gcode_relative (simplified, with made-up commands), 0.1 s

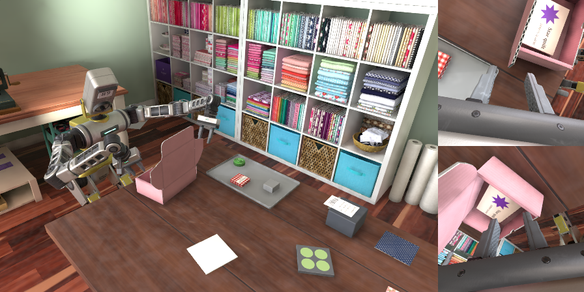R 489 -167 177, 3 49 -87, -66 -64 -39, 36. L 580 209 193, 5 -50 -87, -99 -12 0, 44. Base. Camera 1414 -955 962, -47 74 -49, 84 55 2

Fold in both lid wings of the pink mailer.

T1 G91 G1 X0.9 Y-8.2 Z4.6 A0.2 B1.7 C-3.7 S36.4
T2 G91 G1 X-0.7 Y-1.5 Z-0.9 A0.0 B0.0 C-0.5 S43.9
